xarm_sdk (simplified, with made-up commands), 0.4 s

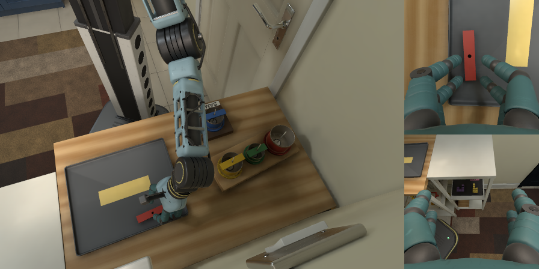R 391 -288 248, 60 48 -65, 59 -81 -5, 112, tips 19 -66 131, 19 66 131, -19 66 131, -19 -66 131. L 450 411 45, 26 -33 -91, -79 -61 0, 27, tips 19 22 131, 19 -22 131, -19 -22 131, -19 21 131. Base. Camera 546 514 734, -45 -7 -89, -27 96 6
right.set_servo_cartesian([391.4, -288.4, 248.3, -175.9, -49.6, 33.2])
right.set_gripper_position(850)
right.move_thumb(18.6, -65.9, 131.2)
right.move_index(18.6, 65.7, 131.2)
right.move_middle(-18.6, 65.7, 131.2)
right.move_ring(-18.6, -65.7, 131.2)
left.set_servo_cartesian([449.6, 411.4, 44.8, 180.0, -24.9, -52.1])
left.set_gripper_position(209)
left.move_thumb(18.8, 21.5, 131.4)
left.move_index(18.6, -22.1, 131.0)
left.move_middle(-18.6, -21.6, 131.2)
left.move_ring(-18.6, 21.5, 131.2)
base.move(0.0, 0.0, 0.0)

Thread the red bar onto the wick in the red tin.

right.set_servo_cartesian([391.4, -288.7, 248.2, -175.9, -49.7, 33.2])
left.set_servo_cartesian([451.8, 413.3, 37.2, 180.1, -24.9, -49.5])
left.set_gripper_position(213)
left.move_thumb(18.8, 21.8, 131.4)
left.move_index(18.6, -22.5, 131.1)
left.move_middle(-18.6, -22.1, 131.3)
left.move_ring(-18.6, 21.7, 131.4)
base.move(-0.1, 0.0, 0.0)
